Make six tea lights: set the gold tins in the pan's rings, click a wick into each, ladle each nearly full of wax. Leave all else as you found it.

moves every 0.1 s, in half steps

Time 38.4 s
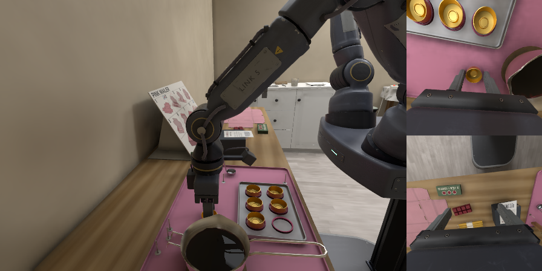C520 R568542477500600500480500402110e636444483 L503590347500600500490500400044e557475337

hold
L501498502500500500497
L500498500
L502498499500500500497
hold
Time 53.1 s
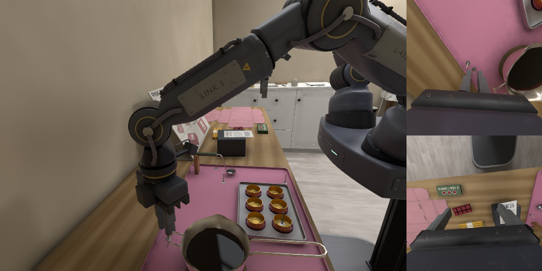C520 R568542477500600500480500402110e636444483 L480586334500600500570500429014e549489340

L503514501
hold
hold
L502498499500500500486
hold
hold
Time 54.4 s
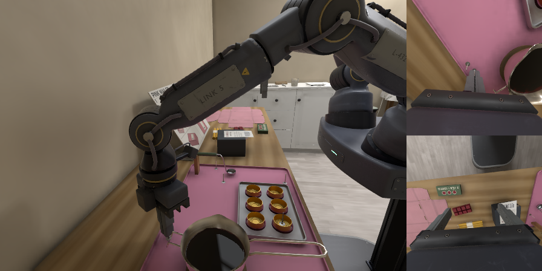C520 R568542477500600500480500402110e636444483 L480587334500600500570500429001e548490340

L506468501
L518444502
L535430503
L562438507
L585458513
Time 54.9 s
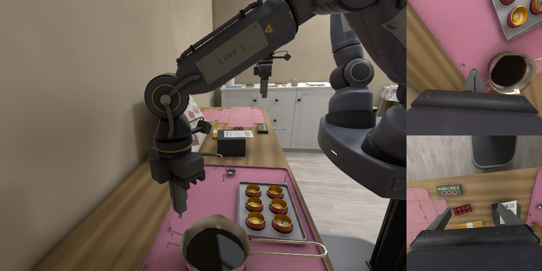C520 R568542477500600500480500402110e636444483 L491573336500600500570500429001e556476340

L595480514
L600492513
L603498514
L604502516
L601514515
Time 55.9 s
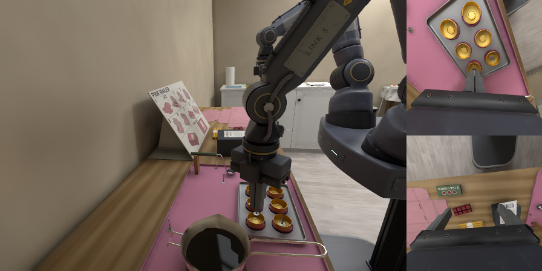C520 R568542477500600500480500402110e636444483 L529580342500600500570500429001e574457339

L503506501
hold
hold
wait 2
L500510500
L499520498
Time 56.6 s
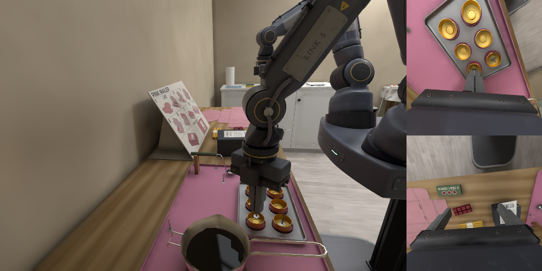C520 R568542477500600500480500402110e636444483 L529583342500600500570500429001e573458339

L499520498
L500514500
L500510500
L502508499
L502508499
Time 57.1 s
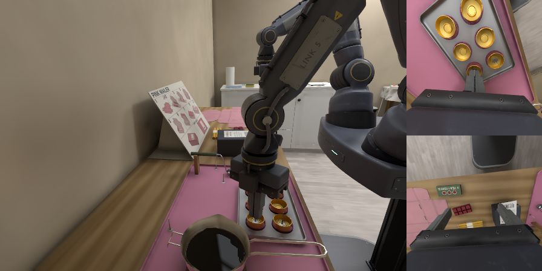C520 R568542477500600500480500402110e636444483 L529586342500600500570500429001e570460340

hold
hold
L502502499
L502498499500500500513
hold
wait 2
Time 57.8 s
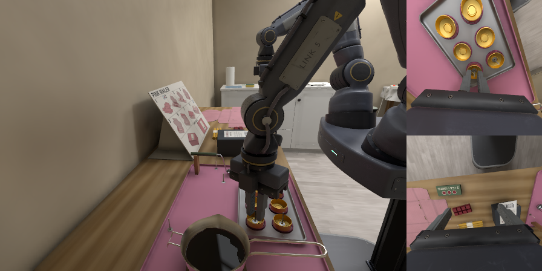C520 R568542477500600500480500402110e636444483 L529586342500600500570500429014e570460340

hold
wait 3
L503484501
L497468499
L471454500
L442452500
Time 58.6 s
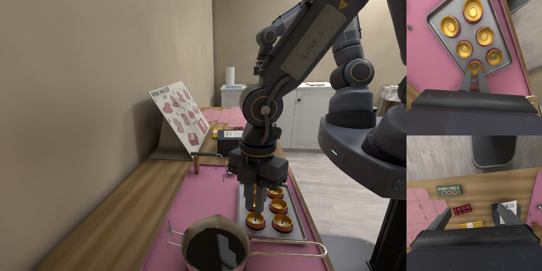C520 R568542477500600500480500402110e636444483 L526580342500600500570500429014e573458339

L415466498
L402486497
L395494497
L395498497
L395504497
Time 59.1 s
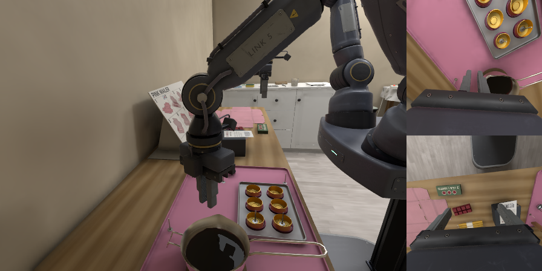C520 R568542477500600500480500402110e636444483 L500575341501600500570499429014e562469341

L400510497
L421518497
L447524499
L473520499
L490514499
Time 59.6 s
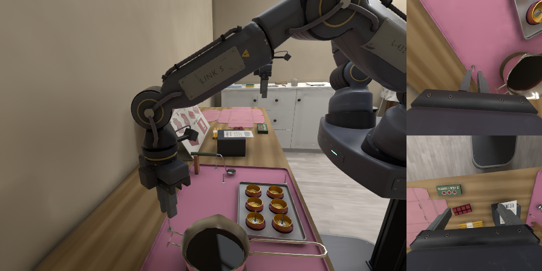C520 R568542477500600500480500402110e636444483 L481580340501600500570499429014e550485343

L500506500
L501502502
hold
hold
hold
L503510501
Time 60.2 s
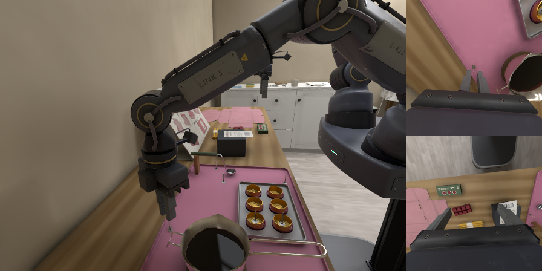C520 R568542477500600500480500402110e636444483 L480582340500600500570500429014e550486343

L503522501
L501526502
L501522502
L503514501
hold
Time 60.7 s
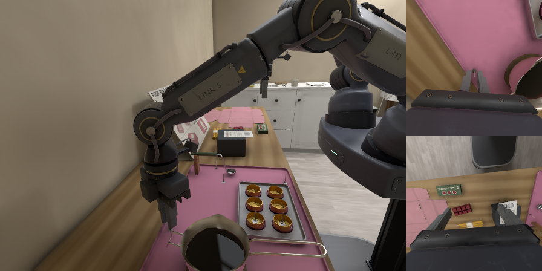C520 R568542477500600500480500402110e636444483 L480588341500600500570500429014e548489344

hold
L502498499501500502486
hold
hold
L503498501
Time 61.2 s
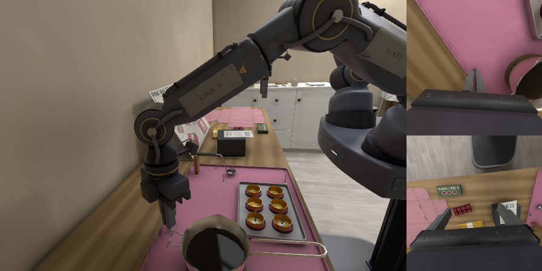C520 R568542477500600500480500402110e636444483 L480588341500600501570501429002e548489343

hold
hold
L503484501
L511468502
L541460511
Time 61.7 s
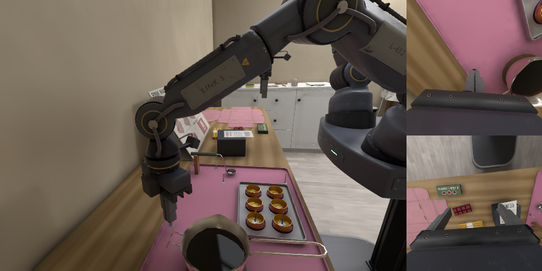C520 R568542477500600500480500402110e636444483 L482584341499600500570501429001e550486343

L571460520e543426496
L591472526
L602488528
L608498530499500498500
L605498529
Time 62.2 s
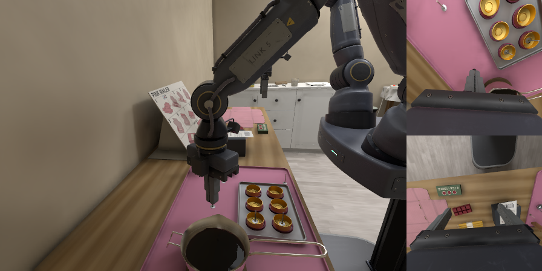C520 R568542477500600500480500402110e636444483 L508579349499600500570500429001e563467344

L605500529
L602502528
L587504524
L566506517
L542506509
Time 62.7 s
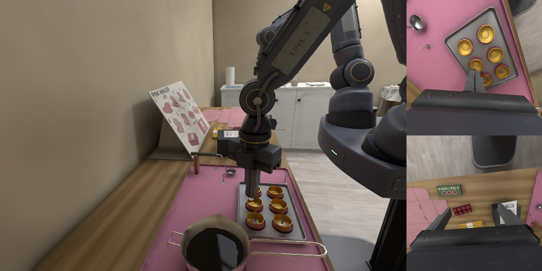C520 R568542477500600500480500402110e636444483 L530580355500600500570500429001e573457346

L520506506
L508504502
hold
hold
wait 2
L501510502
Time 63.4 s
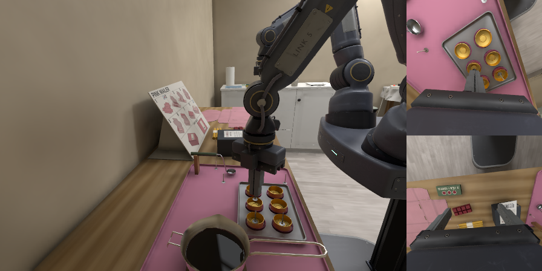C520 R568542477500600500480500402110e636444483 L532581356500600500570500429001e573456346

L500520500
L502520499
L502514499
L502512499
L502508499
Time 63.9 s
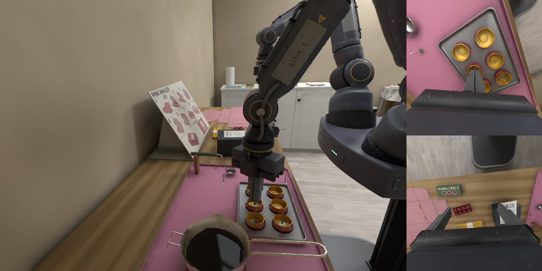C520 R568542477500600500480500402110e636444483 L532585356500600500570500429001e570459347

L502506499
hold
hold
L502502499
L502498499500500500513
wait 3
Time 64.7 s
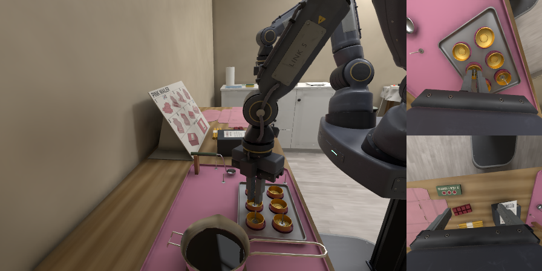C520 R568542477500600500480500402110e636444483 L532586356500600500570500429011e570459347

hold
hold
L503484501
L501468504
L489460524
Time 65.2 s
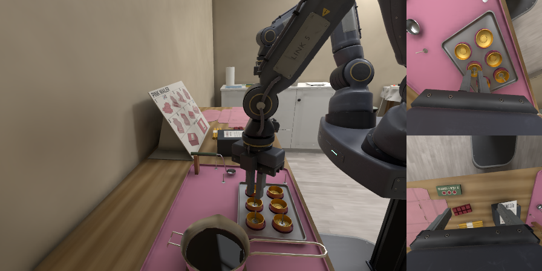C520 R568542477500600500480500402110e636444483 L531581357500600500570500429014e572457347

L476462547
L463476572
L456492586
L452498594
L456500586
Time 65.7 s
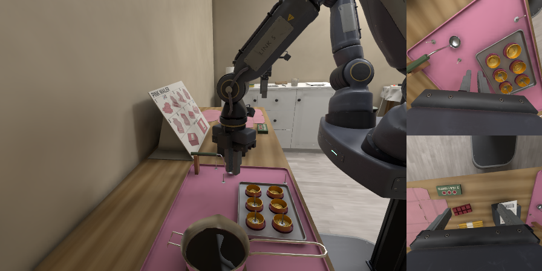C520 R568542477500600500480500402110e636444483 L519577378500600500570500429014e569459358

L467510570
L479518545
L490520521
L498514504
hold
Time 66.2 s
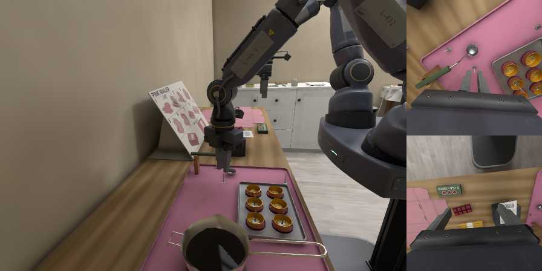C520 R568542477500600500480500402110e636444483 L515581387500600500570500429014e564465366

L502502499
hold
hold
hold
L502510496
L502522496
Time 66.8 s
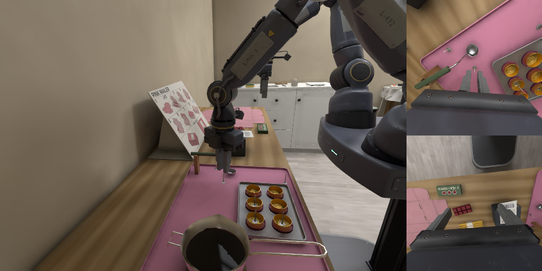C520 R568542477500600500480500402110e636444483 L515582387500600500570500429014e564466366

L502526499
L502524499
L502514499
hold
hold
L502498499500500500486
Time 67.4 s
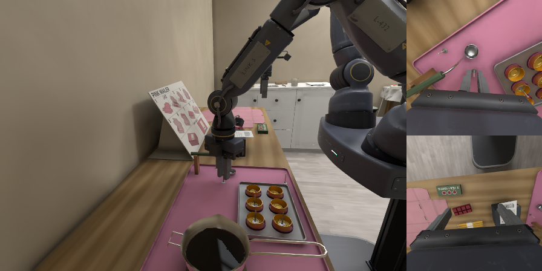C520 R568542477500600500480500402110e636444483 L515588386500600500570500429014e561468367

hold
hold
hold
hold
hold
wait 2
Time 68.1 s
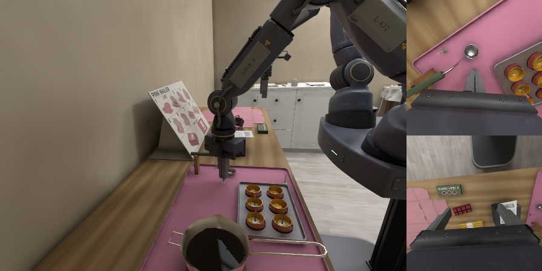C520 R568542477500600500480500402110e636444483 L515588386500600500570500429001e561468367

L502486499
L507472496
L526462478
L546460458e536458460
L563472442
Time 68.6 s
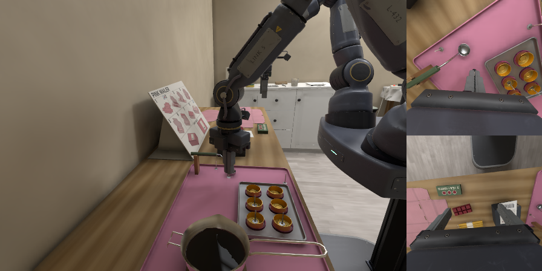C520 R568542477500600500480500402110e636444483 L520580382500600500570500429001e567462362

L569492438
L560502449
L544506464
L525508479
L512506490
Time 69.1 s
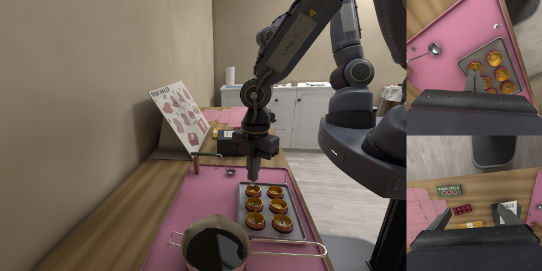C520 R568542477500600500480500402110e636444483 L534581370500600500570500429001e573456355

L504502495
hold
L502500499
hold
hold
hold
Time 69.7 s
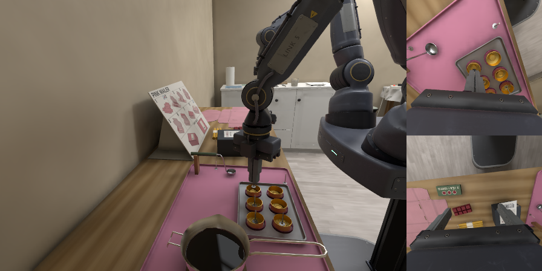C520 R568542477500600500480500402110e636444483 L534581370500600500570500429001e573456355

L501510502
L501518502
L501518502
L500514500
L502512499
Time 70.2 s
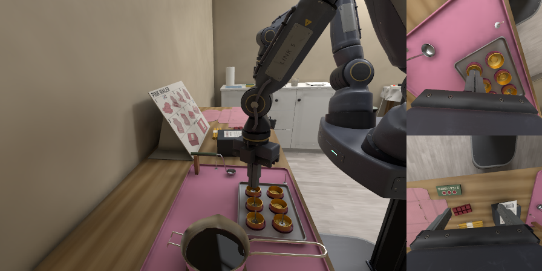C520 R568542477500600500480500402110e636444483 L534585370500600500570500429001e570458356

L502510499
hold
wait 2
L502502499
L502498499500500500513
hold
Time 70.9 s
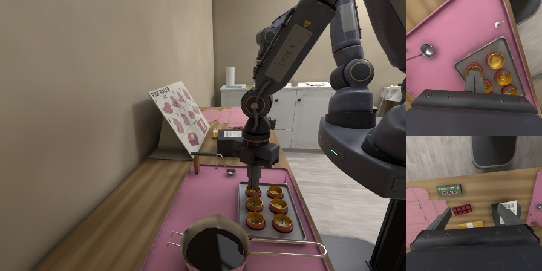C520 R568542477500600500480500402110e636444483 L534586370500600500570500429001e570459356

hold
hold
hold
hold
L503484501
L503464501
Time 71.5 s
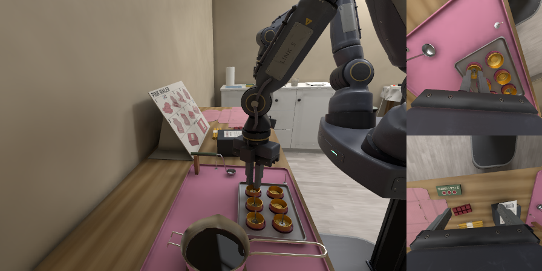C520 R568542477500600500480500402110e636444483 L534583370500600500570500429014e571458356

L500436500
L497420507
L479438538
L458470571
L446492588
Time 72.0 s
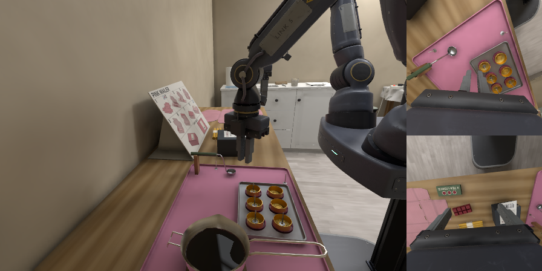C520 R568542477500600500480500402110e636444483 L528570380500600500570500429014e577453357

L445498591
L447498590
L447500590
L451514582
L460528567
